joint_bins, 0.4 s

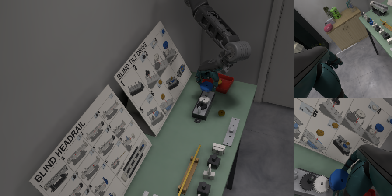R joints 49 59 -71 101 50 -111 153, 441 -414 924, 0 0 -100, -40 -92 0, 31, tips 15 15 125, 15 78 125, 7 44 63, -10 42 56. L joints 81 17 -84 113 46 -98 91, 457 -51 1116, 0 0 -100, -100 0 0, 96, tips 15 12 123, 21 -106 124, 4 -106 125, -13 -107 122. Torso joints 452. Camera 1472 -329 1796, -70 -24 -67, -25 96 -8

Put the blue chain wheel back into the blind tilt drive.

125 126 127 125 127 131 130 42 128 128 128 128 128 128 128 128 128 128 128 128 128 128 128 128 128 128 128 255 128 128 128 128 128 128 128 128 128 128 128 128 128
